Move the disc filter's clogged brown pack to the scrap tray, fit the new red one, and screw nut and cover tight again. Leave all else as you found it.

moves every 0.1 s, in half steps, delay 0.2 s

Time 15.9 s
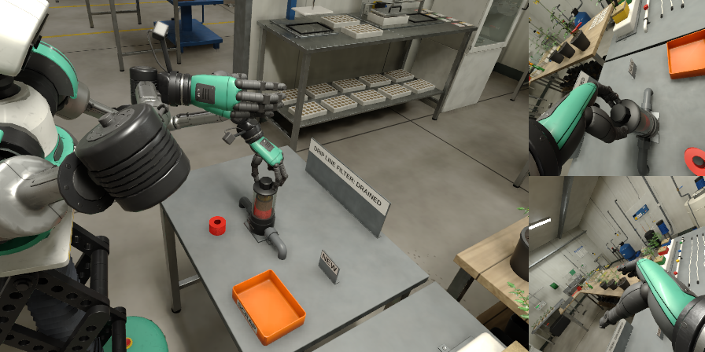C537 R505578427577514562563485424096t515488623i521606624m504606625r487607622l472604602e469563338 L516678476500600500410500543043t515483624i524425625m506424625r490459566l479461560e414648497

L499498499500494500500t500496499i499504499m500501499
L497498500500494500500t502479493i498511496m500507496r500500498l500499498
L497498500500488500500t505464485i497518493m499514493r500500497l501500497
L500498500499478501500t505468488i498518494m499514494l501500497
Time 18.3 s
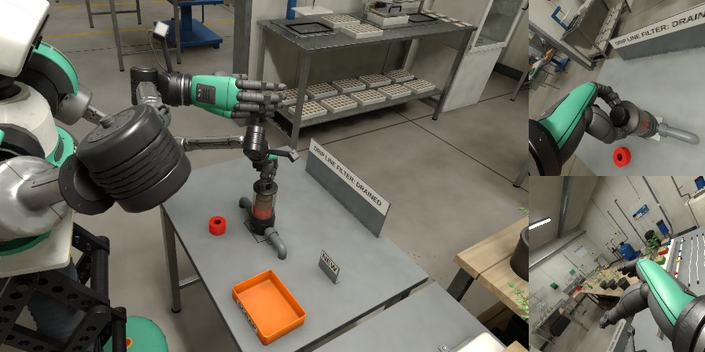C537 R505578427577514562563485424096t515488623i521606624m504606625r487607622l472604602e469563338 L516677475500600500461500408046t515485624i524424625m506425625r490459561l478461556e427646475

L499498501499610499500r499500502
L501498499499610499500l501500501
L501496499500610497500r500500502
L501496499499610496500
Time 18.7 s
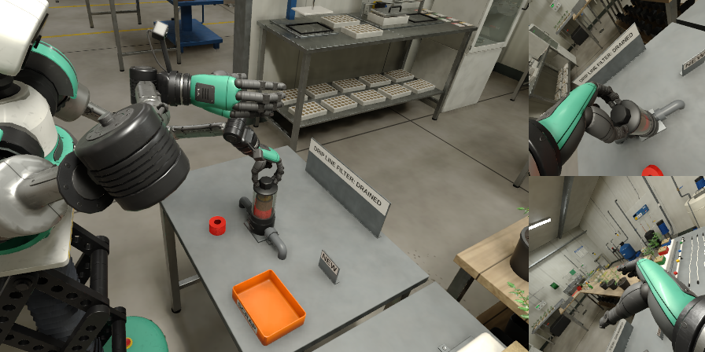C537 R505578427577514562563485424096t515488623i521606624m504606625r487607622l472604602e469563338 L515677476499600500407499463044t515483624i524424625m506424625r490459563l478461559e416650491

L500496500497608497500
L500496500497608497500r500501501
L501496499497610497500
L503498497499610499500
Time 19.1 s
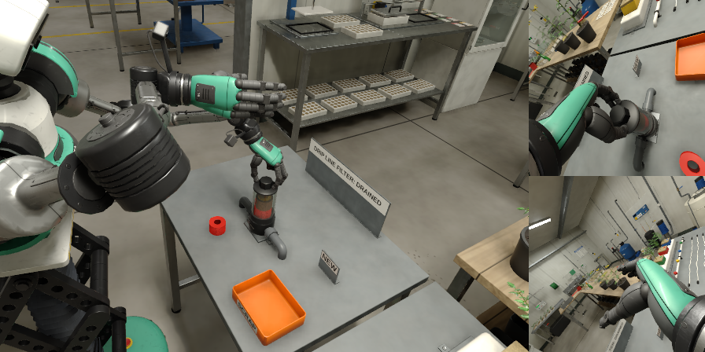C537 R505578427577514562563485424096t515488623i521606624m504606625r487607622l472604602e469563338 L515677475499600501409499542044t515483624i524424625m506424625r490459565l479461559e413645500

L503496497499584499500t500495500i500505500m500505500
L500498497t500489500i500511500m500511500
L499500499497504500500t500495500i499502500m500502500
L499500501500494500500t501483496i499506498m500505498r500500498l500500498
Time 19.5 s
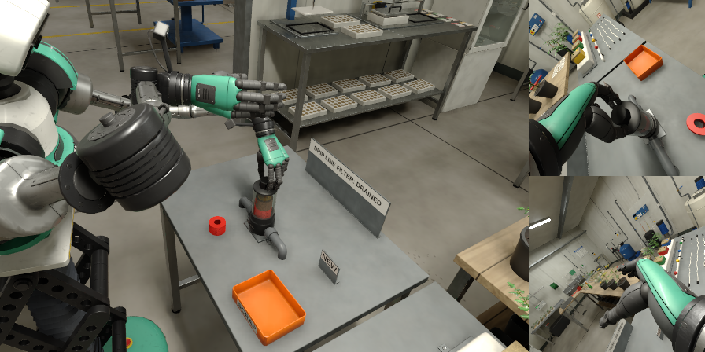C537 R505578427577514562563485424096t515488623i521606624m504606625r487607622l472604602e469563338 L516677475500600500455500589039t515481624i524427625m506426625r490460566l479461559e425635497

L499500501500470500500t503469490i498512496m500510495r500500497
L500500500501430501500t505460484i498519494m499517493r500500497l501500497
L500498500500402503500t506463484r500500497
L500498500500394500500t506460483i497522493m499519493r500500497l501499498
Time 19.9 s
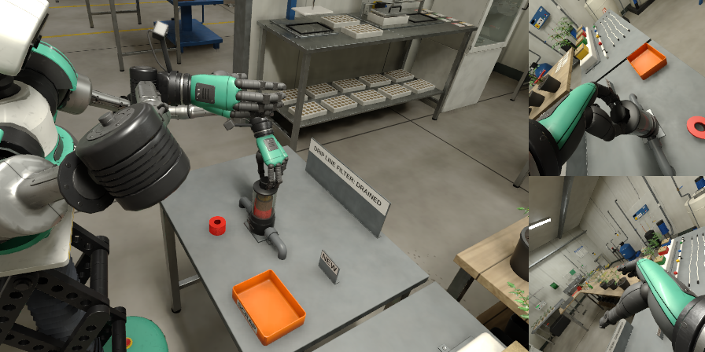C537 R505578428577514562563485424096t515488623i521606624m504606625r487607622l472604602e469563338 L516677476499600500441499581030t513475624i524430625m506430624r490460563l479461558e423636498

L501498499500392500500r500500497l500500498
L501498499500392500500r500500497l500500498
L503500500500390500500t507461483m501517493l500500498
L503500500501390501500t507463485i498519494m501516494r500499497l500499498
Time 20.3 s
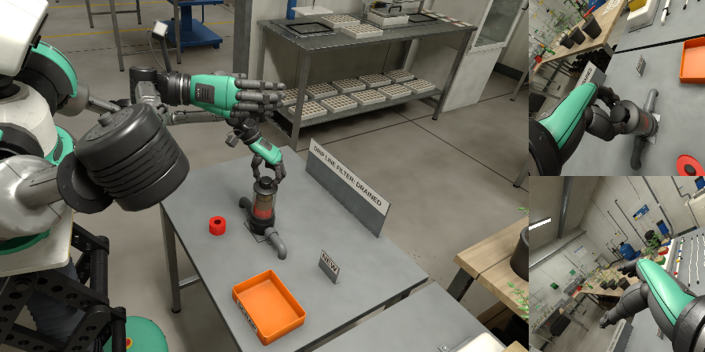C537 R505578427577514562563485424096t515488623i521606624m504606625r487607622l472604602e469563338 L515677475499600500401499516029t513475624i524431625m505432624r490460560l479460555e413644501

L503500500500390503500t507465486i498518495m500515495l500499498
L503500500500392503500t507466487i497517495m499514495
L503500500500392503500t507468488i497515495m499513495r499499499l500499499
L503502500501390504500t507469490i497515496m500512496l500499499
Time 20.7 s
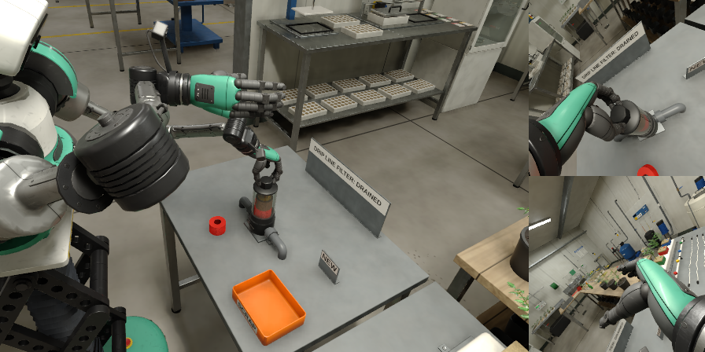C537 R505578427577514562563485424096t515488623i521606624m504606625r487607622l472604602e469563338 L515676475500600499420500439029t513476624i525431625m506432624r491459557l479459552e417649491

L501502499501416504500t503484496i499508498m500506498r500499500
Lt500499500i501500500m501500500r501501500l500501500
L501502501501496501500t500501500i501499500m500499500
L501500501501506501500t501501500i500498500m500499500
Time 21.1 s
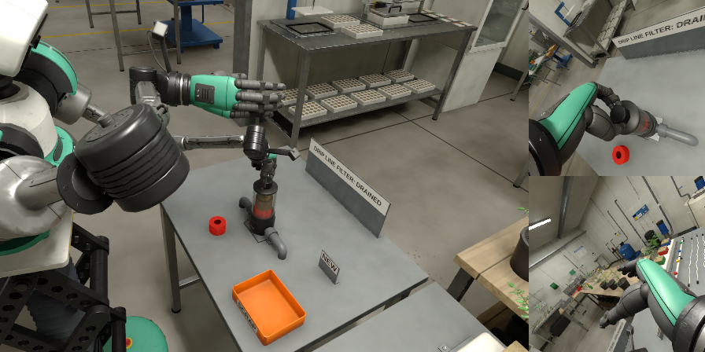C537 R505578427577514562563485424096t515488623i521606624m504606625r487607622l472604602e469563338 L516676475501600500474500403030t512476624i524431625m505431624r490458556l478458551e428645476

L500500500499530501500t501501499i500498500m500498500
L501500501499570501500t501501499i500497500m500497500e461520557
L500500503500598500500t501507499i500493500m500492500r499500503l500500502
L499498501501606499500t502506500i500495500m501492500r499501504l501501505
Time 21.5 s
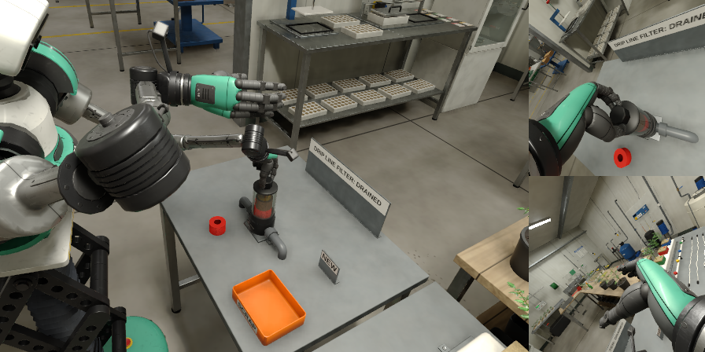C537 R505578427577514562563485424096t515488623i521606624m504606625r487607622l472604602e469563338 L516676475500600500459500409035t513479624i524429625m505429625r491460557l478459551e427646477

L499498501500608497500t502504501m501496501r499500507e449500574
L497498500499608499500t501499501m501501500r500500505
L499498499499608499500m500502500r500500502l500500502
L500498500499608499500i499500500m500501500r500500502l500500502
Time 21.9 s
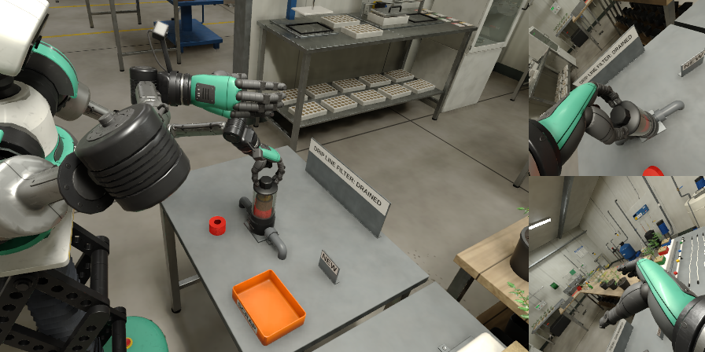C537 R505578427577514562563485424096t515488623i521606624m504606625r487607622l472604602e469563338 L516676475499600501407500464048t515485624i524423625m506422625r490460562l479460556e416649492

L501498501499608499500r500500502
L501498501497608497500l500500502
L501498501497610497500r500500501
L501498499499610499500
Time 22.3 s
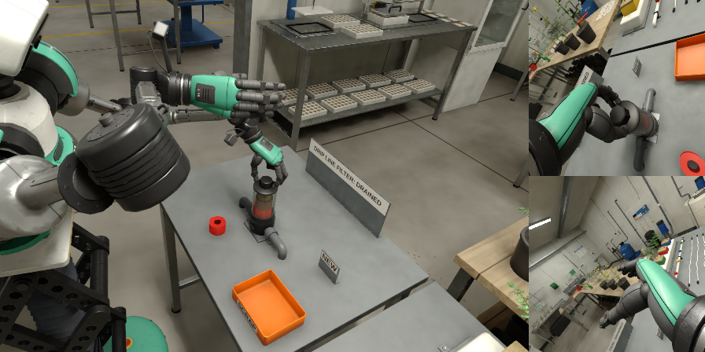C537 R505578427577514562563485424096t515488623i521606624m504606625r487607622l472604602e469563338 L515677475499600501409499542045t515483624i523423625m506423625r490460565l479461558e413644502

L501498496497582500500t500494500i500505500m500505500
L500498497497536500500t500489500i500510500m500511500
L500500500500506500500t500489500i500511500m500511500
L499500501500494500500t501492498i500501500m500502499
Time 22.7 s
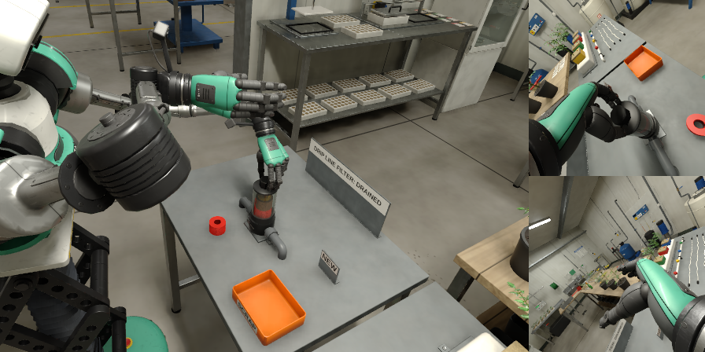C537 R505578427577514562563485424096t515488623i521606624m504606625r487607622l472604602e469563338 L516677475499600500454500589040t515481624i523426625m506426625r490460566l478461559e425634498

L499500501500470500500t502477493i499506498m499506496r500499498l501500498
L499500501501430501500t504463485i498514495m499513493r500500497
L500498500501402501500t506462484i498517494m499516493l501500497
L501498499500392500500t506460483i498522493m499520492r500500497
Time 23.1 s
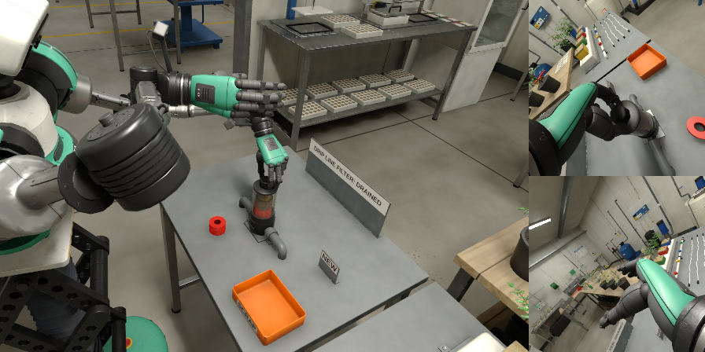C537 R505578427577514562563485424096t515488623i521606624m504606625r487607622l472604602e469563338 L516677476499600500441499581031t514476624i524430625m506430624r490460565l479460558e423636498

L501498499500392500500t506461483r500500497l500500498
L501498499500392500500m500519493r500500497l500500498
L501498499500392500500r500500497l500500498
L503498500501390501500t506463484i496519494m500517494l500499498
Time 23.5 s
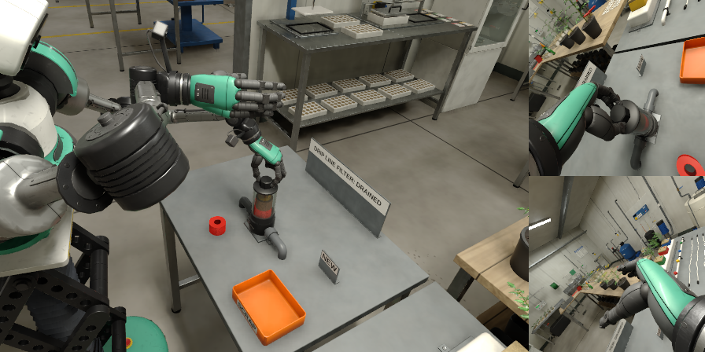C537 R505578427577514562563485424096t515488623i521606624m504606625r487607622l472604602e469563338 L515677475499600500401499516029t514475624i525431625m505432624r490460561l479460555e413643503

L503500500500390503500t506464486i496517495m500516494r500499497l500499498
L503500500500390503500t506467487i497516495m500514494l500499498
L503500500500392503500t506468488m500513495l500499498
L503500500501392504500t506469489i498514496r500499499
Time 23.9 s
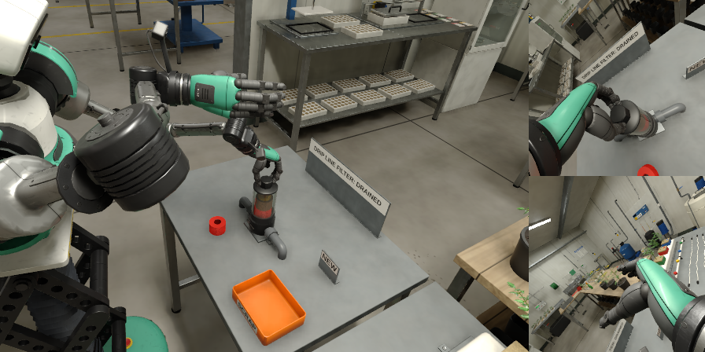C537 R505578427577514562563485424096t515488623i521606624m504606625r487607622l472604602e469563338 L515676475500600499420499440029t513476624i524431625m506432624r490460558l479459553e417648493

L501500499503416503500t503484496i499507498m500506498
Lt500499500i500499500m500500501r500500501l500501501
L501500501500494503500t501501500i500499500m500499500r500501501
L501498501499506501500t501501500i500498500m500499500
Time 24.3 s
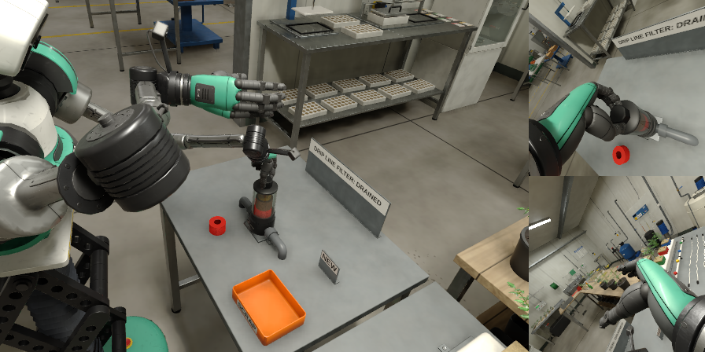C537 R505578427577514562563485424096t515488623i521606624m504606625r487607622l472604602e469563338 L516676475501600500474500403030t512476624i524431625m506431624r490459557l478459551e428645477

L501498501499530501500t501501500i500498500m500498500
L501500501500570500500t501501500i500497500m500497500
L500500500501598499500t502507499i500493500m500492500r500500502l500500502e446520577
L497500500501606499500i500495500
